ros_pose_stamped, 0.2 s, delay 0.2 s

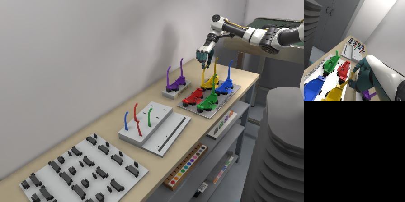R 426 -456 161, 0 31 -95, 36 89 29, 13, tips 15 27 124, 15 67 125, 6 43 74, -10 40 66, -22 39 59. Base. Camera 255 643 697, 35 -75 -56, -92 -37 -9
pose: {position: {x: 0.4262, y: -0.4562, z: 0.1613}, orientation: {x: -0.183, y: -0.970, z: -0.155, w: 0.028}}
gripper: {position: 0.0132}
thumb: {thumb_x: 0.0153, thumb_y: 0.0271, thumb_z: 0.1241}
index: {index_x: 0.0154, index_y: 0.0671, index_z: 0.1250}
middle: {middle_x: 0.0059, middle_y: 0.0434, middle_z: 0.0738}
ring: {ring_x: -0.0099, ring_y: 0.0398, ring_z: 0.0659}
little: {little_x: -0.0217, little_y: 0.0389, little_z: 0.0593}
base: {forward: 0.0000, left: 0.0000, turn_left: 0.000}

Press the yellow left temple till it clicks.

pose: {position: {x: 0.4066, y: -0.4538, z: 0.1594}, orientation: {x: -0.189, y: -0.975, z: -0.116, w: 0.033}}
gripper: {position: 0.0130}
thumb: {thumb_x: 0.0153, thumb_y: 0.0272, thumb_z: 0.1241}
index: {index_x: 0.0153, index_y: 0.0665, index_z: 0.1249}
middle: {middle_x: 0.0058, middle_y: 0.0436, middle_z: 0.0741}
ring: {ring_x: -0.0099, ring_y: 0.0398, ring_z: 0.0652}
little: {little_x: -0.0214, little_y: 0.0392, little_z: 0.0585}
base: {forward: -0.0001, left: -0.0001, turn_left: 0.000}
